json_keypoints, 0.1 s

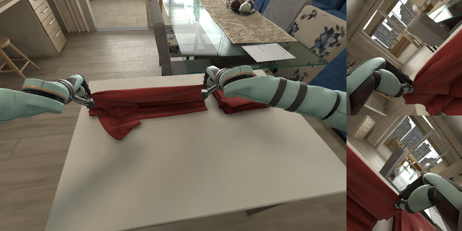R 638 -212 125, 36 1 -93, 93 2 36, 0, tips 13 29 105, 18 41 105, 3 42 106. L 630 219 125, 36 1 -93, -93 -1 -36, 0, tips 13 -29 105, 18 -42 105, 3 -42 106. Base. Head -8 38. Camera 191 -12 505, 63 -11 -77, -14 -99 3
{"right": {"points": [594.6, -213.0, 236.8, 628.6, -212.4, 121.3, 647.3, -212.0, 128.5], "thumb": [12.6, 29.0, 105.0], "index": [17.5, 41.1, 105.1], "middle": [2.9, 41.5, 105.6]}, "left": {"points": [587.5, 218.1, 236.8, 621.1, 219.2, 121.2, 639.8, 219.5, 128.4], "thumb": [12.8, -29.4, 105.2], "index": [18.3, -41.6, 105.4], "middle": [3.4, -41.6, 106.0]}, "base": [0.0, 0.0, 0.000], "head": [-0.139, 0.665]}

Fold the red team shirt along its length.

{"right": {"points": [581.7, -213.9, 226.9, 616.6, -212.5, 111.7, 635.2, -212.2, 119.0], "thumb": [19.4, 72.9, 76.5], "index": [14.5, 13.8, 87.7], "middle": [5.1, 25.9, 95.6]}, "left": {"points": [574.6, 218.1, 227.0, 609.1, 219.0, 111.6, 627.7, 219.3, 118.9], "thumb": [19.5, -73.6, 77.1], "index": [13.5, -13.1, 87.2], "middle": [5.3, -25.7, 95.6]}, "base": [0.1, -0.1, 0.000]}
